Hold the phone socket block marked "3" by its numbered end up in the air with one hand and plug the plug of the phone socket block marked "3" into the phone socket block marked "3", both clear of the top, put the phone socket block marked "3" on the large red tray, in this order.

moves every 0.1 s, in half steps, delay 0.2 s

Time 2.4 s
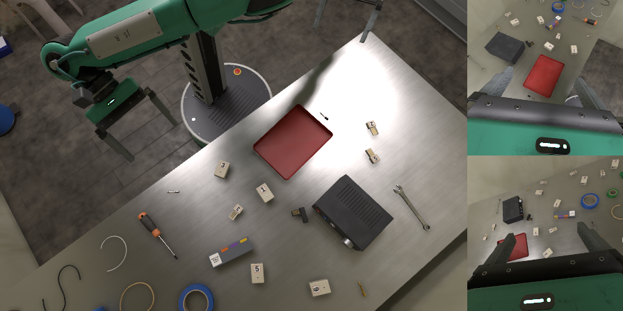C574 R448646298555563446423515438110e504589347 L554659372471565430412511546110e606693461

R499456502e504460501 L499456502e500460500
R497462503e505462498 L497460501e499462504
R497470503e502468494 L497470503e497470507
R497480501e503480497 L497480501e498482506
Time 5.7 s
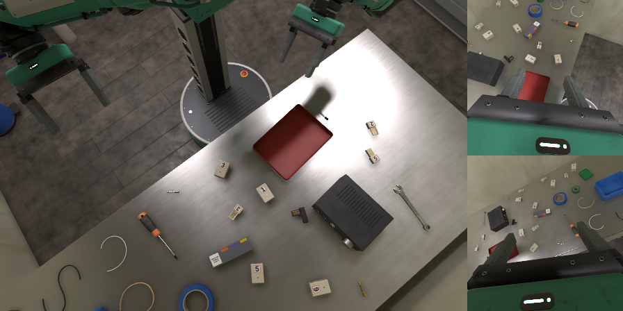C574 R414634306542563435411515457110e479574341 L524663348461570440420508560068e599685427

L439598461512488498500e443544474
L439598461510488497500e439544473
L437596461510488497500e439540475
L439596461510488497500
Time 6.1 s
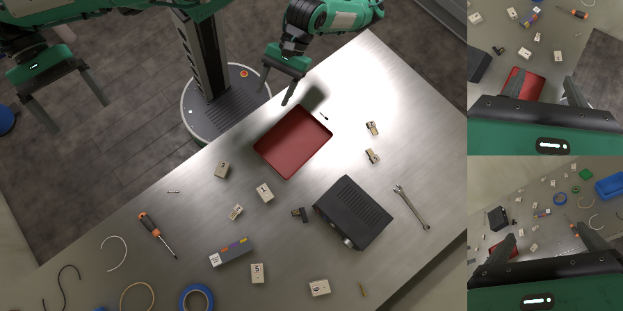C574 R414634306542563435411515457110e479574341 L511684339467575443416504554068e588694421

L439596461510486497500
L441598461510486497500
L439598461510488497500
L439598461510488497500
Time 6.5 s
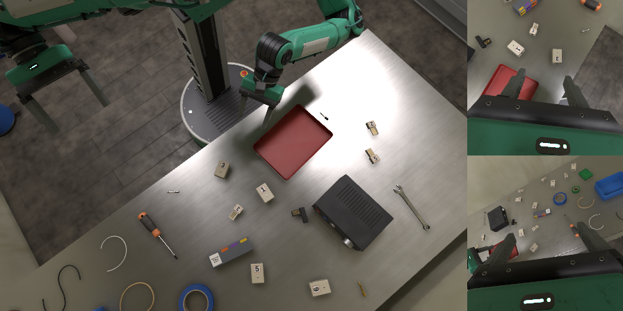C574 R414634306542563435411515457110e479574341 L498705330474580446411502546068e575701416

L438598463510488497500
L440596463510488497500
L440594463510488497500e442496464
L454574471508490497500e468476457
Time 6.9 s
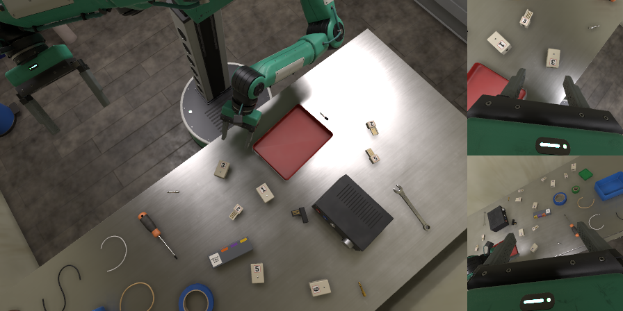C574 R413634306542563435411515457110e479574341 L485726322481585451408501538068e561706411

L469550479506494499500e485472464
L485524492e493482481
L498506500e499492494
hold
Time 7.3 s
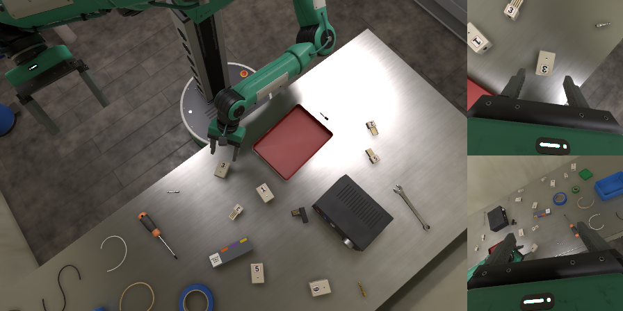C574 R413634306542563435411515457110e479575341 L476740316485588455406500533068e552704403

hold
L500498502
L500498502500498500500
L500508500500500500488
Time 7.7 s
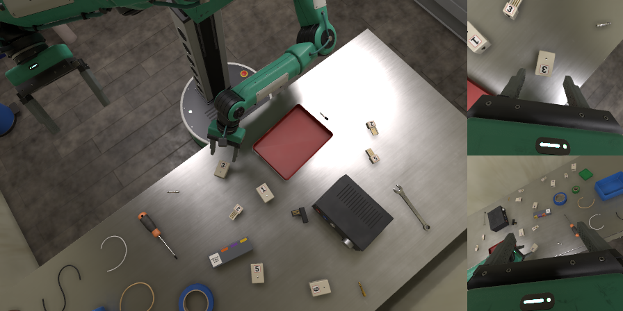C574 R414634306542563435411515457110e479574341 L476741316485588455406500533068e552703403

L499524496500502500500
L497542492500504500500
L496554487500504500500
L496556487
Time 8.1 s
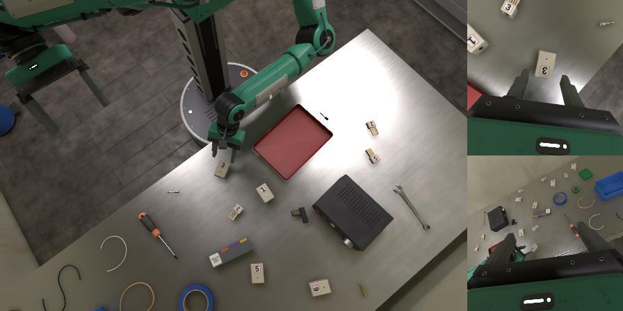C574 R414634306542563435411515457110e479574341 L476744315484588456406500533056e552703403

L497550490
L497538492
L499526496
L498512498
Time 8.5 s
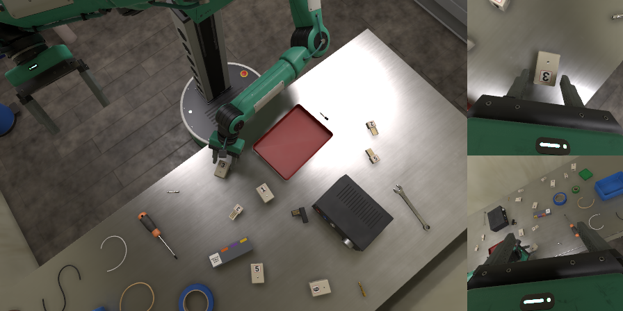C574 R413634306542563435411515457110e479574341 L475756312484588456406500535056e548705404

L500504500
hold
hold
L501498504500502500460
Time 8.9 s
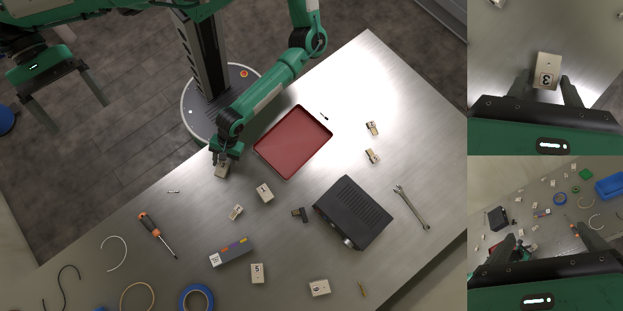C574 R414634306542563435411515457110e479574341 L475759311484588456406500534056e546706404

L501498504500502500460
L500496502498500500460
L500496502498500500490
L500498502500500500490
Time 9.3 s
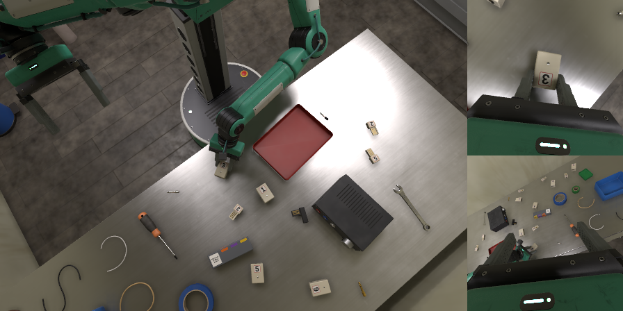C574 R414634306542563435411515457110e479574341 L475759311483588456406500535039e547706404

L500498502500500500490
hold
hold
hold
hold
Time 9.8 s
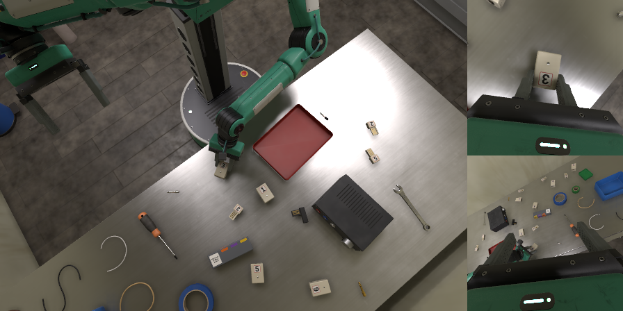C574 R414634306542563435411515457110e479574341 L475759311484588456406500535039e546706404

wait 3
L501496504
hold
L501496504
hold
hold
R499498504500500500460 L500478502
R499498504500500500460 L501454504
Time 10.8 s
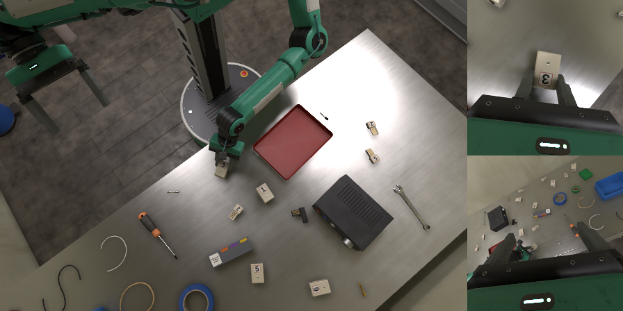C574 R414634306542563435411515457110e479574341 L475758311484588456406500535039e547706404

R501498504500500500460 L507428505
R501498504500500500478 L519418511500504500500
L550426521500512500500
R497496506500502502500 L580446531500518500500
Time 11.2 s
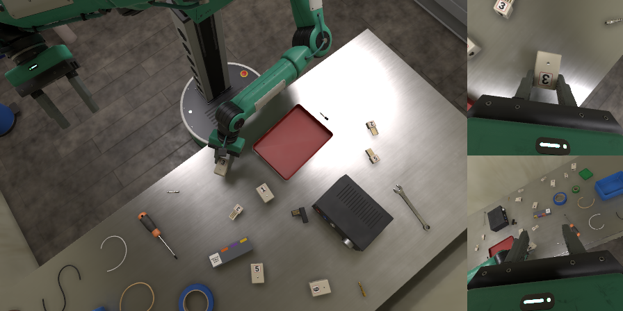C574 R414634306542563435411515457056e479574341 L476748312483588456406500535039e549704403

R486486516505510507500e509494519 L600464538500522500500
R470476528512520512500e520498527 L607476543502522500500
R459470535518532519500e541522522 L609480545502524500500
R457474534521542525500e563552513 L609480543500524500500
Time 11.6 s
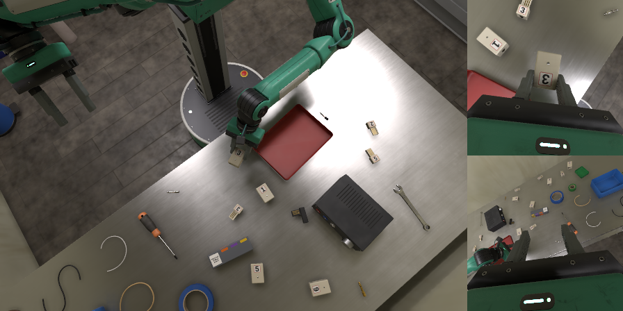C574 R411633307537566435409514462057e480574342 L492738318478588458412501547039e566699406

R468480524518548527500e580582507 L609480541500524500500
R482486514514550528500e584632479 L609482541500524500500
R495494503510550528500e584664473 L607480541500524500500
R505502495506548529500e575680482 L603482541502524500500
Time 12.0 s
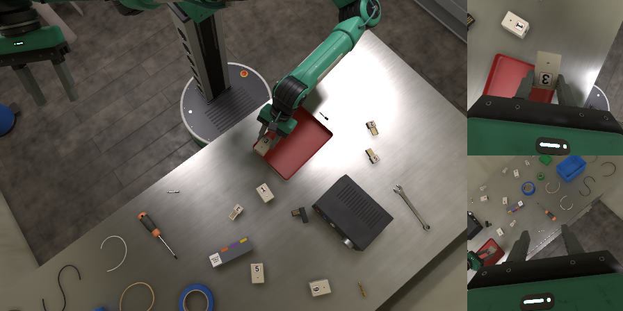C574 R404628313505579438400500492057e491582346 L515734327471588463421500562039e585695418

R514510486500546528500e563692497 L595482540502522500500
R523516481496542528500e554694518 L591482539500520500500
R532526476493538523500e535702525 L576484531500518500500
R540534473489530521500e509710525 L552486517500516500500
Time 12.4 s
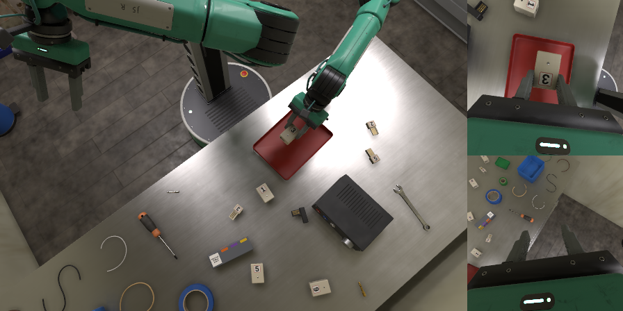C574 R405629311468578446406480526057e506617342 L536730334465588468432500574039e599688431

R532532476492520515500e493666521 L532488504500512498500
R514518486 L520490501500510498500
R498504498498502500500
hold
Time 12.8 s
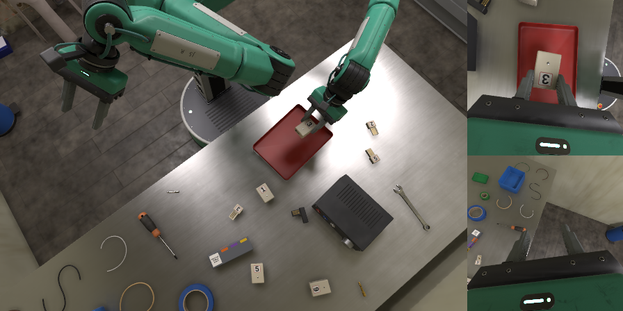C574 R413635306448569450416469545057e509656346 L547727337462588472441500581039e605684438

hold
hold
hold
hold
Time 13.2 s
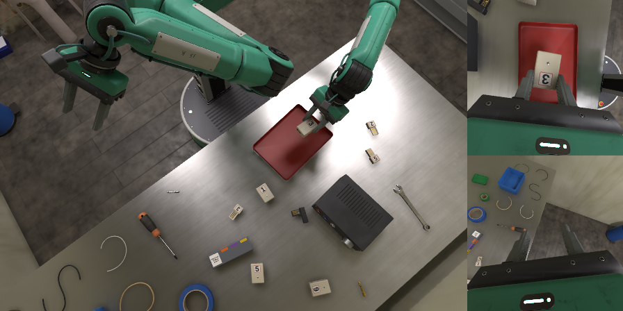C574 R412635306448569449416470546057e509658347 L548727338462588472442500581039e606683438

R495498503 L496500499
L496500499
hold
hold
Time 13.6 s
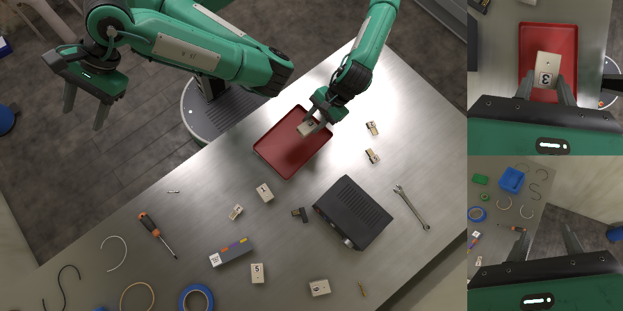C574 R412635306448569449416470545057e509657347 L548727337461588473442500581039e605683438

Re489518490
Re472540472
Re455556457
Re444560452
